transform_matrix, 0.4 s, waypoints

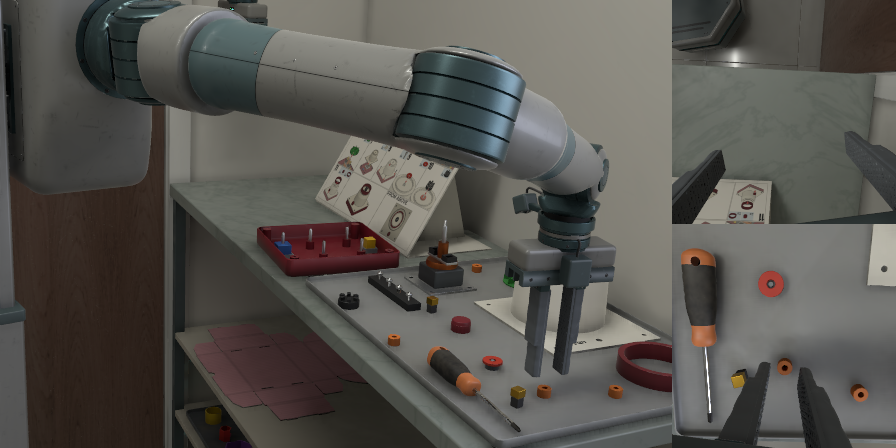R 472 -552 50, 0 0 -100, 95 -32 0, 30. L 595 445 267, 0 0 -100, 0 100 0, 128. Base. Camera -429 -1273 554, 58 76 -28, 81 -59 5
right matrix: 0.319 0.948 -0.001 0.472 0.948 -0.319 0.003 -0.552 0.003 -0.002 -1.000 0.050; gripper: 0.030
left matrix: -1.000 -0.001 -0.003 0.595 -0.001 1.000 -0.001 0.445 0.003 -0.001 -1.000 0.267; gripper: 0.128
base: 0.000 0.000 0.000

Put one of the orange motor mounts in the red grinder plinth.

right matrix: 0.319 0.948 0.006 0.473 0.948 -0.319 0.000 -0.551 0.002 0.006 -1.000 0.019
left matrix: -1.000 -0.001 -0.002 0.595 -0.001 1.000 -0.001 0.445 0.002 -0.001 -1.000 0.267
